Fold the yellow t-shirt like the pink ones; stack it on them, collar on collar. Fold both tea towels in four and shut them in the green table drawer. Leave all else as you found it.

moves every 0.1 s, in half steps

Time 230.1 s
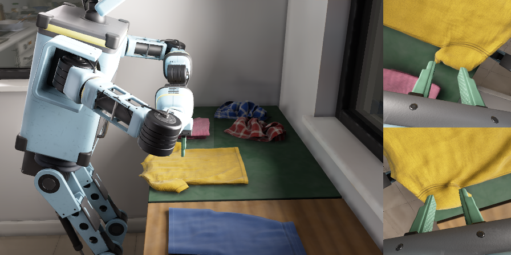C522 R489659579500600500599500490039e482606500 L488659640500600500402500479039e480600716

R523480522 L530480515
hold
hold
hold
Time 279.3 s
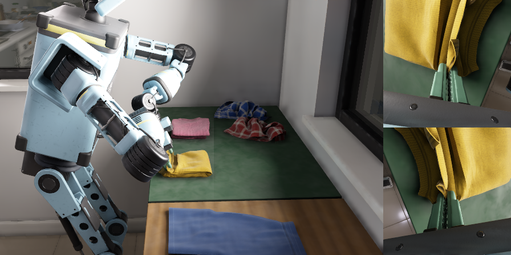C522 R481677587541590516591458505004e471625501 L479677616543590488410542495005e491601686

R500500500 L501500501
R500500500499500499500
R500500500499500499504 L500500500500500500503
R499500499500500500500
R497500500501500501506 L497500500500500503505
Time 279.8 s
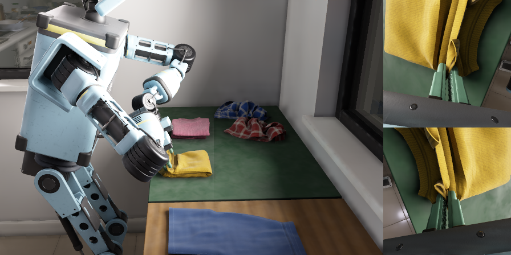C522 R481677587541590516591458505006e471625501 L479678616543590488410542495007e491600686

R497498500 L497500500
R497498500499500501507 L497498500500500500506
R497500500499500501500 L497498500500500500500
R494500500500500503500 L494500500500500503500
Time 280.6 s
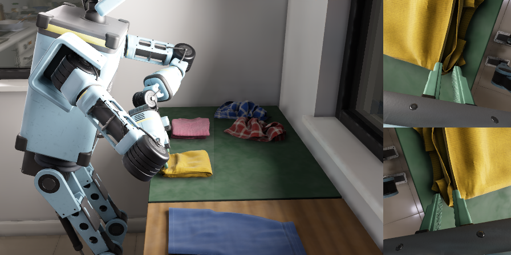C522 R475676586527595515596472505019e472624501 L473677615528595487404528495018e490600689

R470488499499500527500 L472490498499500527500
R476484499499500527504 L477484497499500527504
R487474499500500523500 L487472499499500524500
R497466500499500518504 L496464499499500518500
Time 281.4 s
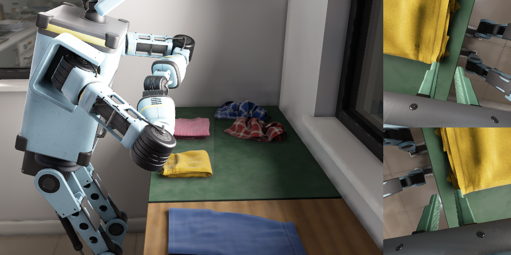C522 R472664586500599514600499505025e477617501 L470665615502599486400501495027e491591695

R530474501 L530474501500500503500e500476511
R534478502 L535478501e497480511
R537486502 L538486504e497486511
R540486502 L540486502499500499504e497484509
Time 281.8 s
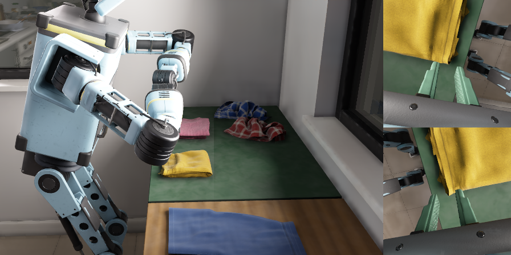C522 R479659587500599514600500505028e479613502 L477660616501599486400500495027e490586697

R540494502 L540492502e499492507
R538496504500500500503 L538494501
R525498502 L524498501
hold
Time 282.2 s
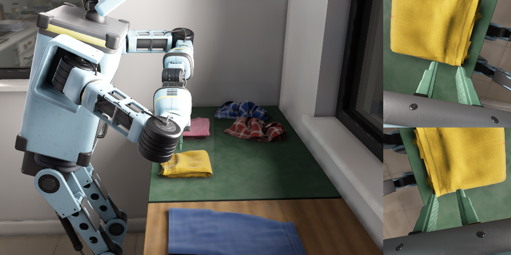C522 R486658587499599514600500506031e481611502 L484659616501599486400500495031e490585699

hold
hold
hold
hold
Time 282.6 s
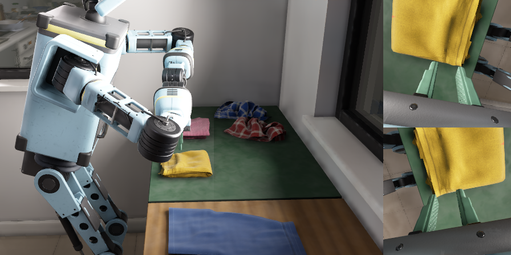C522 R486658587499599514600500505031e481611502 L484659616501599486400500495031e490585699

R524502501500500500503 L525500500500500500503
R551502502500500500506 L551502499500500500506
R561502503 L564504498
R561506503500500500503 L562506499500500500503
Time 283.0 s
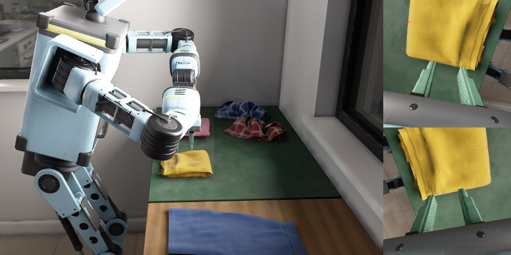C522 R496659588499599514600500506040e482610504 L495660616501599486400500495040e490585699

R559508502e510490513 L561506501
R558510503 L559510502
R557518505 L557518502
R552530503 L551528502
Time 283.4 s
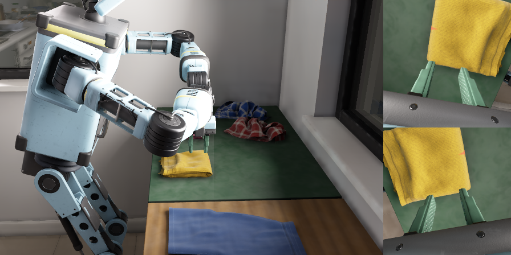C522 R509662588499599513600500506040e484609507 L507663616500599486400500495040e490587697

R548536502 L548536502e504516484
R540538499 L541538501
R523526500 L524526501
R507510501
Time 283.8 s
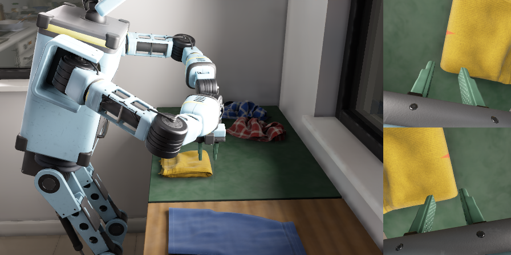C522 R516668589499599513600500506040e485612510 L514669616501599486400500495040e491591694

hold
hold
R507510501500500508500 L503510500500498508500
R514520503499500516500 L508520500499498516500
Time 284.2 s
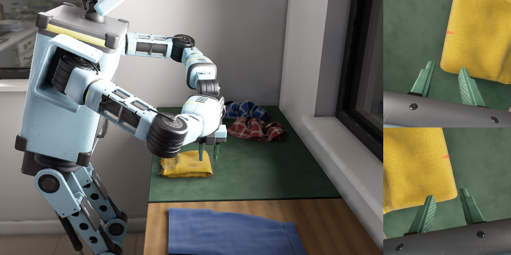C522 R517670589495599513600504506040e485612511 L514670616497599486400496494040e491591694

R514524503499500518500 L508526500499500518500
R510524501499500518500 L506526500499500518500
R506528500500500517500 L503528500499500516500
R503530500500500511500 L500528500499500513500
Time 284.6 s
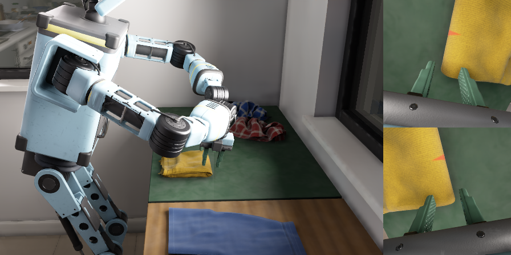C522 R519676589483598513598517506040e487615516 L516676617484598486402484495040e491597691

R503530500500500508500 L500530500499500507500
R500530500 L501530499499500504500
R499532499500500503500 L500532500500500503500
R500530500 L500530500500500503500e500512489
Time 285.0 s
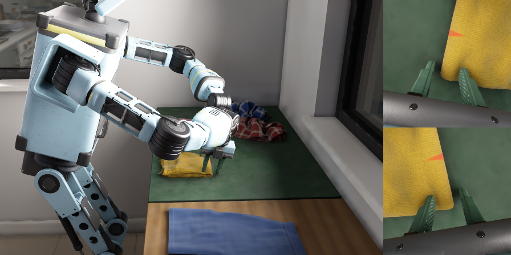C522 R519682589479597513598520506040e486618518 L515683616481597485402480495040e490602688

R500518500 L501520501
L501506501
hold
R500506500500500503500
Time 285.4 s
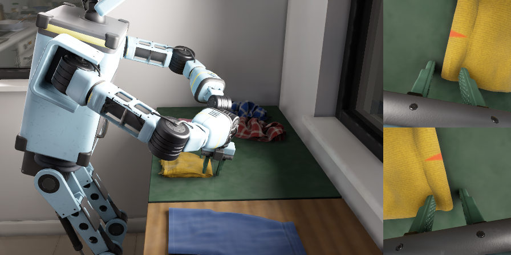C522 R519683589480597513598520506040e486618519 L515684616480597485402479495040e490602687

hold
hold
R497506500500500500493 L499504501500500500493
R494506500500500500488 L497502500500500500488
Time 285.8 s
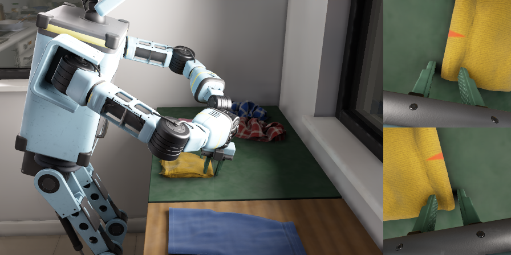C522 R519683589479597513598520506033e486618519 L515684616480597485402479495038e490602687

L496502501
R494504500499500501494 L497500500500500500490
R494504500 L496502501500500500490
R496502499500500500490 L496502501501500499496
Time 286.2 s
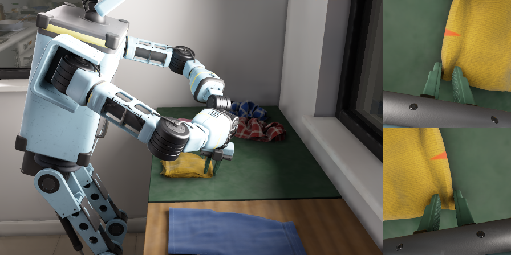C522 R518683589479597512598521505016e486619519 L514684616480597485402479495016e490602688

R494502500500500500490 L496504501
R496504499500500500496 L497504500500500500493
R496504499 L494502500
R494504497500500500494 L494504500500500500494
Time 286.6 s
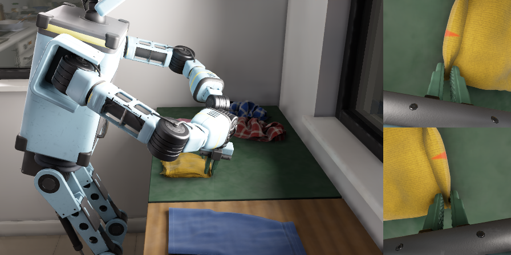C522 R517683589479597513598521506009e486619518 L514684616480597484402479495008e490602688

R493504499 L494504500500500500494
hold
R494508497 L496506501
R494508497 L493506502
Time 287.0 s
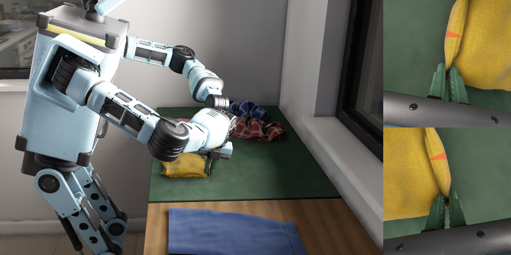C522 R516683589479597513598520506008e486619518 L513683616480597484402479495007e490602689

R494506497
hold
hold
hold
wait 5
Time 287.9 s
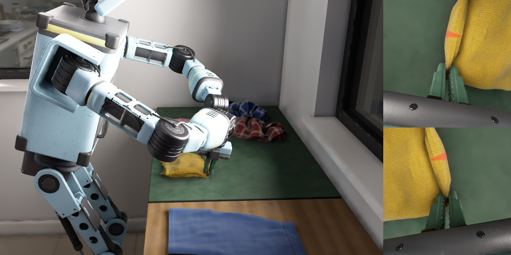C522 R516683589479597513598521506008e485619518 L513683616481597484402480495007e490602689

R494486494499500499500e501486490 L496486501501500499500
R490464493499500496500 L493464502501500496500
R490450496498500493500 L492452500503500494500
R487448499500500494500 L492448500503500494500
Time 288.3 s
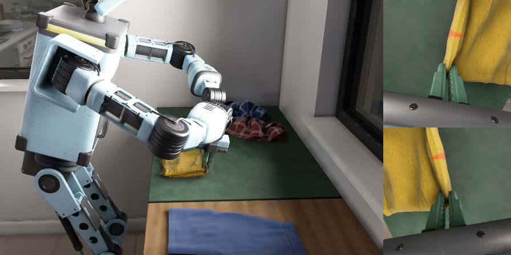C522 R514675589482598513598517506007e486615514 L511676616484598485402483495006e490598691

R489448497500500494500 L492448500500500494500
R490448499500500494500 L492448500500500494500
R490448499501500490500 L492450500500498492500e502460513
R489450500501498487500 L492450500501498487500e502458513
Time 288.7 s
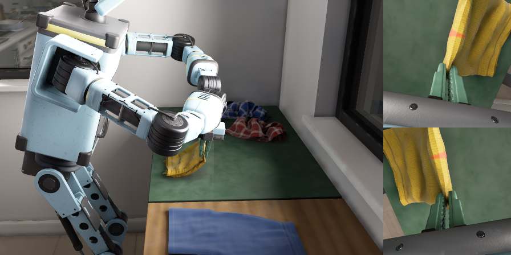C522 R512663588489598513599511506007e486611511 L510664616490598485401489494006e491590695

R487450499500496486500 L487450499503498486500
R487452499500496486500 L484452499503498486500
R489450500501498484500 L489450500501496484500
R490450499501498484500 L489450500501496484500
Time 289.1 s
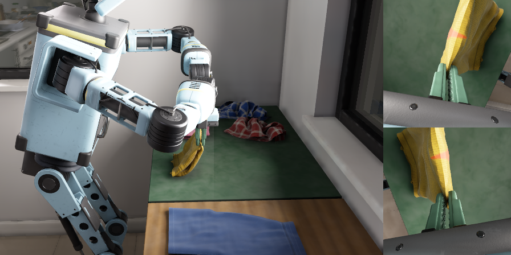C522 R509653588500599514600499508007e486607507 L507653616502599486400501492006e490582697

R490452499501496484500 L486452500501498484500
R494452500501496484500 L484452499501498484500
R497452500501494484500e504472490 L489450500503494483500e497456500
R500452500503492483500e503470489 L492452500504492484500
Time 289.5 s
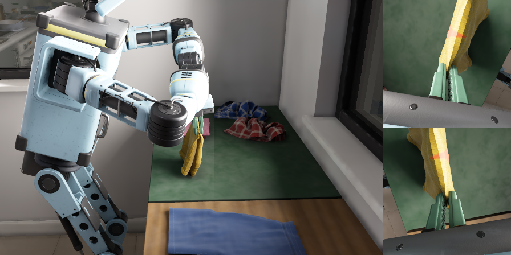C522 R508642588511598515598487512007e486601505 L505643616515598488402514488006e490574699

R503456500504488482500 L493456499505488483490
R507458501504484482500 L493460499505484483500
R511460503505482483500 L496462499504482482500
R511462503505482483500 L496462499505482483500
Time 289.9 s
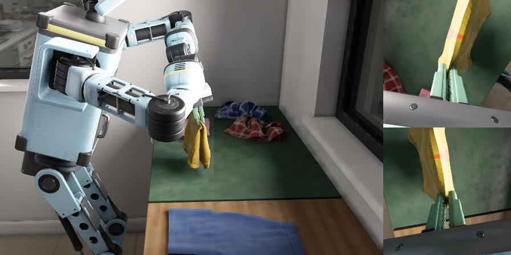C522 R509633589522595521594473522007e486597502 L504634616529596493406527478006e490566696

R514464503505482483500 L497464497505482483500
R517464503504482482500 L497464497505482483500
R520468503504482482500 L499466499504482482500
R518470504504484484500 L500470497505484483500
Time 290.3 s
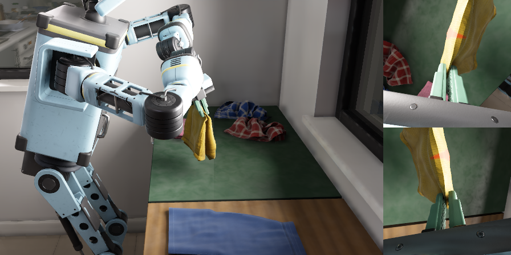C522 R513625589531591527586460533007e485594500 L503626615541591501414539467005e489560691

R511482503503490491500 L500482497504488490500
R506494500501496496500
hold
hold
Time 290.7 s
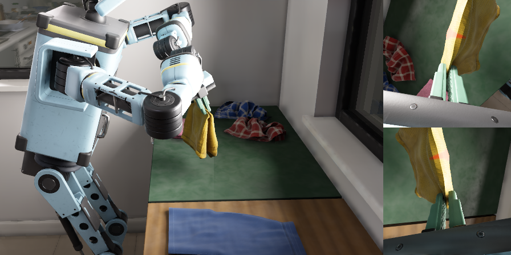C522 R514624589533590529583458536007e484593499 L503624615544590504417542464005e489558688

hold
hold
hold
R500500500 L500500500499500499500
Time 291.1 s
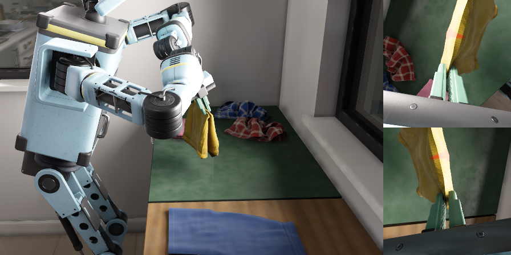C522 R514624589533590529583458535007e484593499 L503624615544590504417542464005e489558688

hold
hold
hold
hold
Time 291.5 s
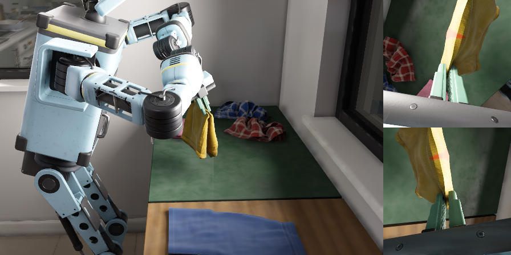C522 R514624589533590529583458535007e484593499 L503624615544590503417542464005e489558688

hold
hold
hold
B500500505
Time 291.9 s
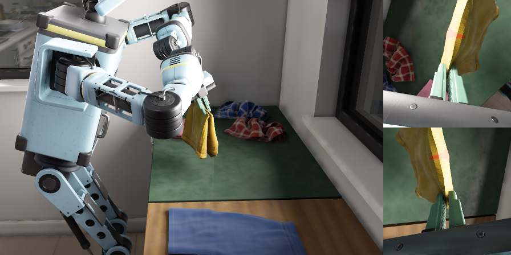C522 R514624590533590529583458536007e484593499 L503624615544590503417542464005e489558688

B500500516
B500500531
B500500544
L500500503 B500500556
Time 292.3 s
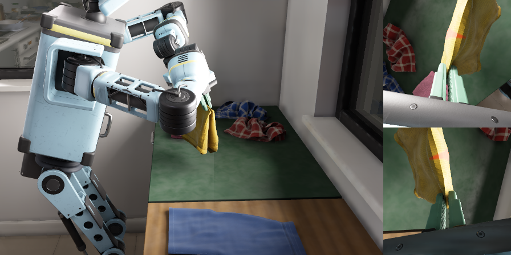C522 R516624601530590533579458544007e493593506 L502624625544590508421542456005e483558695

B500500565
B500500571
B500501573
B500501572
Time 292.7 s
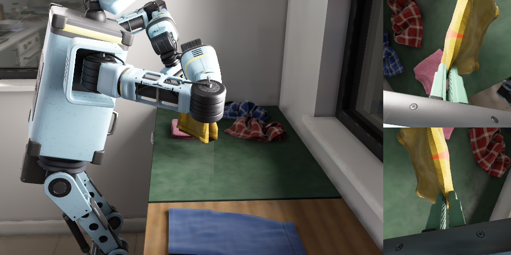C522 R515624625522590538568458560007e512593527 L496624646541590517432542440005e463558709

B500500568
B500500562
B500500553
B499500541
